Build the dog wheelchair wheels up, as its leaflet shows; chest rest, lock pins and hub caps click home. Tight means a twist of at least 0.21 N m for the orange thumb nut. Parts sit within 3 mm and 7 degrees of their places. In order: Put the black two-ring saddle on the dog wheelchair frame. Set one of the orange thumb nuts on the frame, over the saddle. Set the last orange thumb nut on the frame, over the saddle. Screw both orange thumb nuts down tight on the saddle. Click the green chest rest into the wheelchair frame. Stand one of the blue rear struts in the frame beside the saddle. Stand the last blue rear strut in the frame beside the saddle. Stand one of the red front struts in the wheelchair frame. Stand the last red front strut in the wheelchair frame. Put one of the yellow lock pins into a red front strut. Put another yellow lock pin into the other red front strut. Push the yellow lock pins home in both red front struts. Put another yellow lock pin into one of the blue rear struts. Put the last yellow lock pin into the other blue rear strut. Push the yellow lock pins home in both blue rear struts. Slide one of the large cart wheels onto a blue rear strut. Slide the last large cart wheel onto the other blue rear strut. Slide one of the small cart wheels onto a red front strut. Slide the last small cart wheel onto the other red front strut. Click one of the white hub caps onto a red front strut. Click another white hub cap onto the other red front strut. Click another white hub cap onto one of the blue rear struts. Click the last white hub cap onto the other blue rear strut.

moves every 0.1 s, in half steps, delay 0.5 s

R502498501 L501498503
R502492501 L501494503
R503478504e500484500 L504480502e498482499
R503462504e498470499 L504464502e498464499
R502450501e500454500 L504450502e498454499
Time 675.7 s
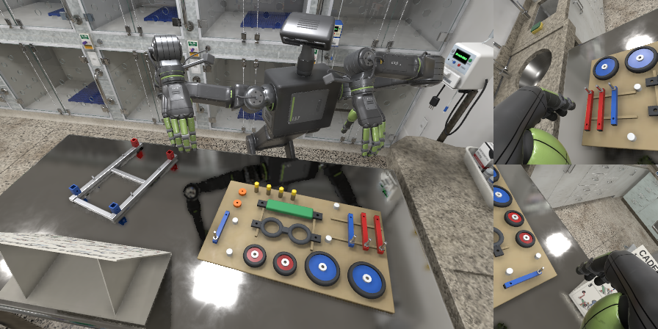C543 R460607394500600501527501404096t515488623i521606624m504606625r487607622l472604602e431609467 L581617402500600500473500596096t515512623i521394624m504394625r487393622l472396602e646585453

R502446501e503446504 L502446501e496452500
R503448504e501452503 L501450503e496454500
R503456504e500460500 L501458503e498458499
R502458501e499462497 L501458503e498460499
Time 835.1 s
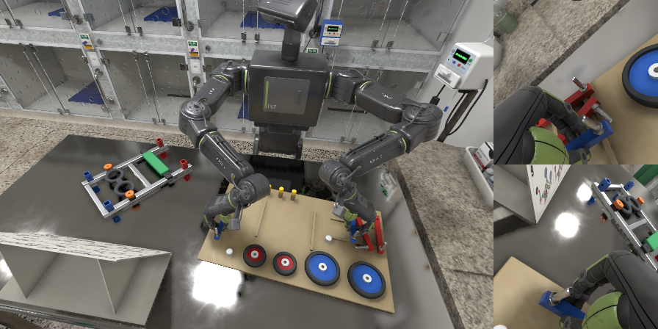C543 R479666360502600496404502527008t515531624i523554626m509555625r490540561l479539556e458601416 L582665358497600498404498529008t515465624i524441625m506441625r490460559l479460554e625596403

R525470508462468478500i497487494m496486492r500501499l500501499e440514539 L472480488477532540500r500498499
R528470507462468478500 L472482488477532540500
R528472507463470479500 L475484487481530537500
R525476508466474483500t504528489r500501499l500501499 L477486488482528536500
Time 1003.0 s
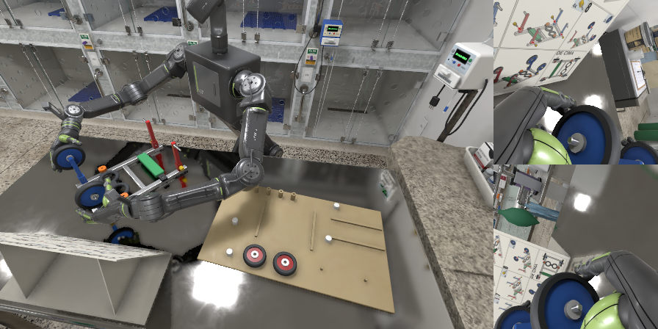C543 R342650418570500429439550439096t515489623i524605624m506605626r490543556l478542551e366649532 L384650374431504573562450561096t515513623i524394624m506394625r490459564l479461559e501641390

Rt500498500r500499501l500499501
Rt500497500m500501500r500499502l501497503
Ri500499501r500498506l500499504
Rr500499504l501498504
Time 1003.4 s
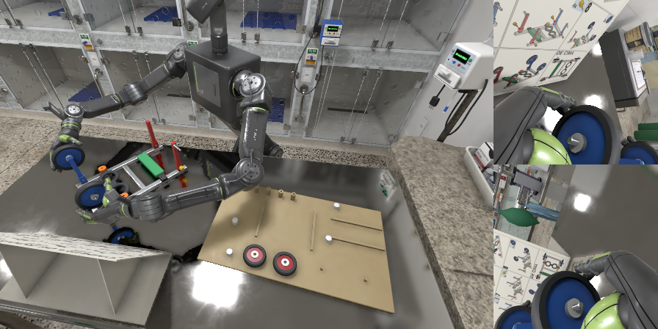C543 R342650418570500429439550439096t515490623i524607624m506605626r490543556l478542551e366649532 L384650374431504573562450561096t515513623i524394624m506394625r490460566l479461560e501641390

Rr500497504l501499505
Rr500498503
Rr500500502
R500496504i500502499r500501501 L505496498
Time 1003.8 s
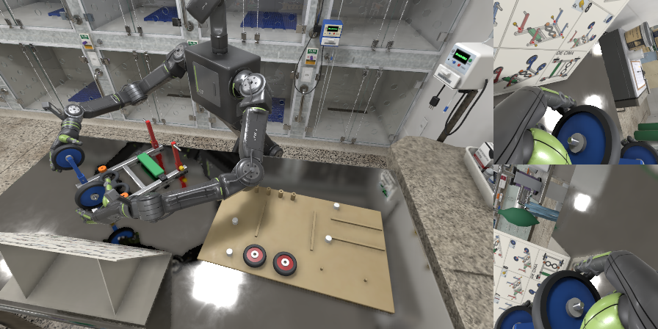C543 R342650418570500429439550439096t515488623i524607624m506605626r490541559l478540553e366649532 L384650374431504573562450561096t515513623i524394624m506394625r490460566l479461560e501641390

R495496509r500501501 L509496496
R490498515r500501502 L514498489
R485498521i500504499 L520498483
R480492526503502504500i500504499r500500501 L525496481498500499500e510490494
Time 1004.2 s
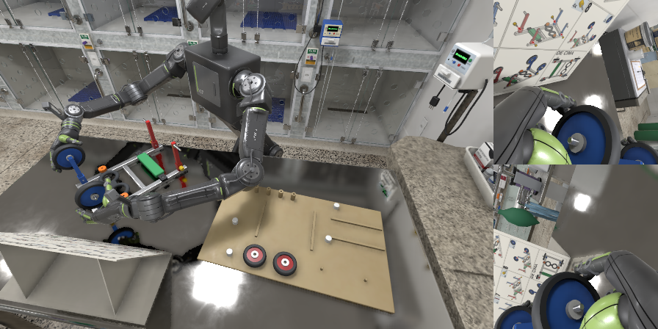C543 R342650418570500429439550439096t515487623i524605625m506605626r490539563l479539558e366649532 L384650374431504573562450561096t515513623i524394624m506394625r490460566l479461560e501641390

R477484527507502508500i500502499m501501499l500500501 L530496481494500495500
R485464521516500517500 L534496490483500485500
R496442512528498528500r500500501 L538500506473500473500
R507424504538500535500 L539502520465500467500
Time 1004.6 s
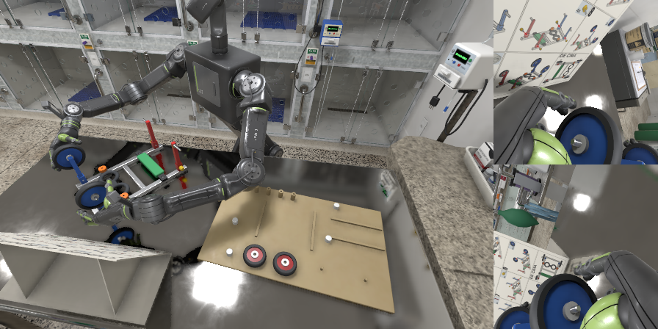C543 R339650422570500429438550439096t515488623i524606624m506605626r490541565l479539558e365649533 L387650371431504573561450561096t515513623i524394624m506394625r490460566l479461560e503641390

R519416494543500540500 L538506531459500461500
R527414487542500541500 L533506537457500460500
R529418483540500541500 L530508538459500461500
R523434485533500532500 L524506532467500468500
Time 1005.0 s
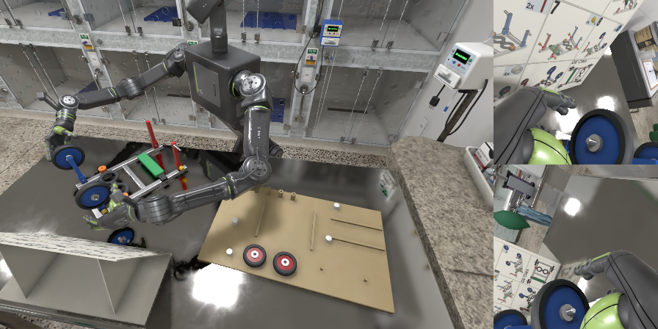C543 R336644425569518430432549446096t515488623i523602625m507606625r490540566l478539559e360640536 L394651370433520571556451567096t515513623i524394624m506394625r490460566l479461560e509635387

R517452488524500523500 L515502523476500477500
R512472495515500514500 L508502515487500486500
hold
R502496501
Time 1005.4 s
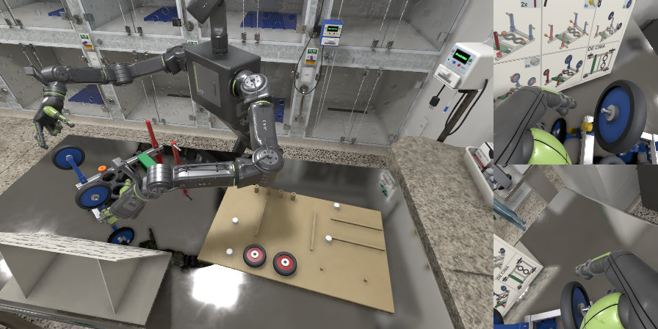C543 R340627423557558442418541460096t515488623i523602626m507606625r490540566l478539559e355621529 L402654376444559558542460581096t515513623i524394624m506393625r490460566l479461560e515624384

hold
hold
B500502503
B498508512
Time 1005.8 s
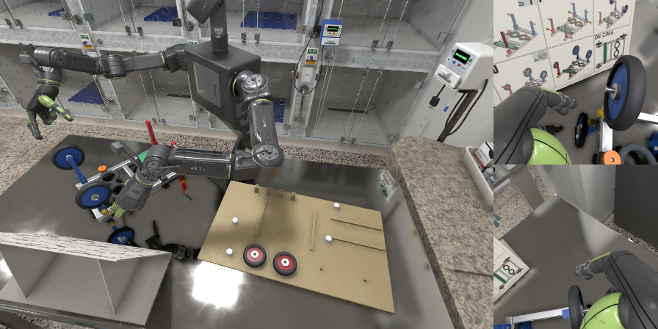C543 R342621422549571450413535466096t515488623i523602626m507606625r490540566l478539559e355613523 L404656379451571550537465586096t515513623i524394624m506393625r490460566l479461560e514621383

R504498502 B495516524
B493524537
B491532548
L510498498500500500500 B488539558
B486543565
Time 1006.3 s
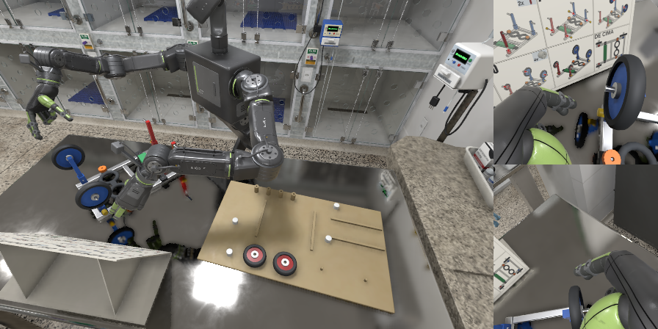C543 R343621419550571450414536464096t515488623i523602626m507606625r490540566l478539559e356613520 L406656378451571550536465586096t515513623i524394624m506393625r490460566l479461560e517621383

B486546570
B485548573
B484549575
B484548574
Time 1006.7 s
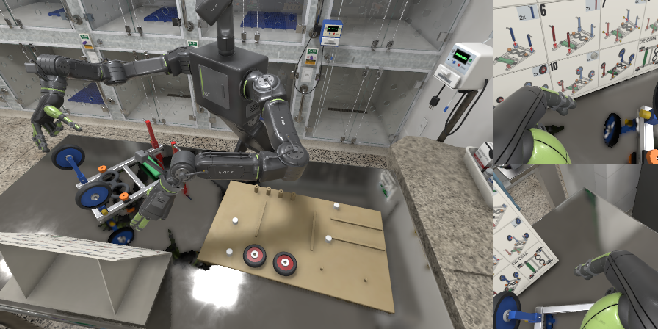C543 R370621394557571458420536452096t515488623i523602626m507606625r490540566l478539559e368613496 L439656362445572542524465591096t515513623i524394624m506393625r490460566l479461560e547621384

B485545570
B487541563
B489537555
B491530546
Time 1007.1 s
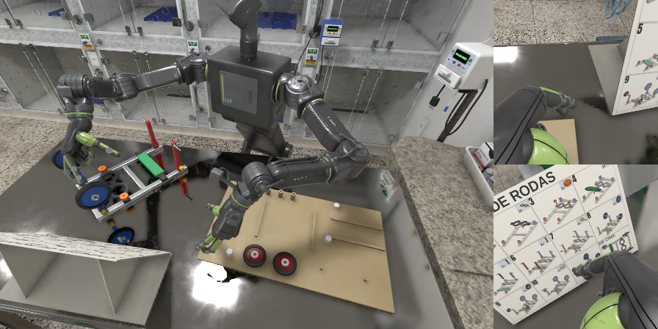C543 R412621367564571470431536438096t515488623i523602626m507606625r490540566l478539559e393613463 L485656349437572531506465593096t515513623i524394624m506393625r490460566l479461560e592621392

B493522535
B496514522
B499506509
hold
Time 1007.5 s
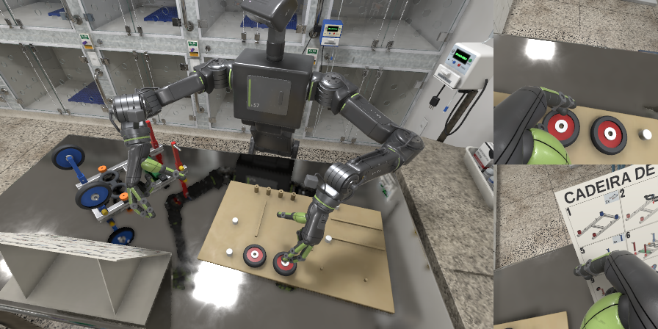C543 R466621347569571485446535423096t515488623i523602626m507606625r490540566l478539559e421613439 L541656345432571516485465592096t515513623i524394624m506393625r490460566l479461560e630621408

L496498500
hold
hold
hold
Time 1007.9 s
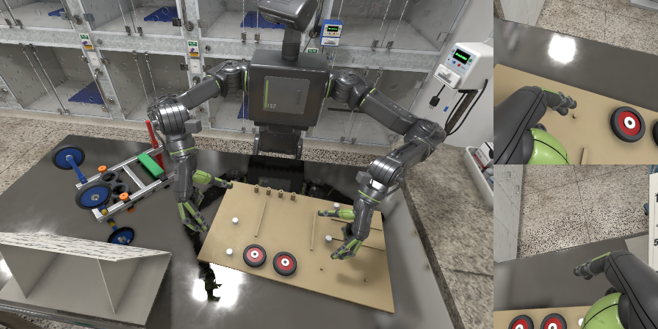C543 R484621343570571490452535420096t515488623i523602626m507606625r490540566l478539559e433613431 L559655347431571511478465591096t515513623i524394624m506393625r490460566l479461560e643621416

hold
hold
hold
hold
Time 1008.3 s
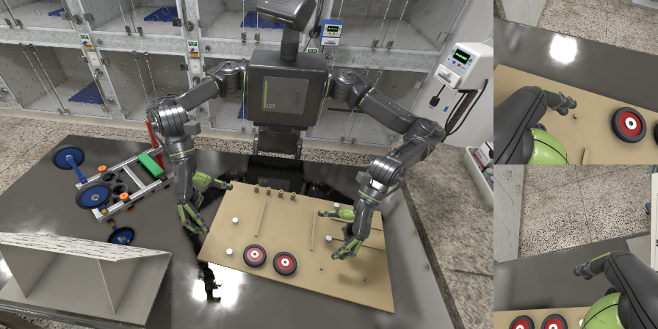C543 R483621342570571490452536420096t515488623i523602626m507606625r490540566l478539559e432613431 L558656346431572511478465591096t515513623i524394624m506393625r490460566l479461560e643621416

R494496504t500501500i500503499m500499500 L486492497497500492500t500499500i500501500m500501500
R488494505 L471488492497500480500
R477494506 L446488482497500467500
R465496507 L423492474494500454500
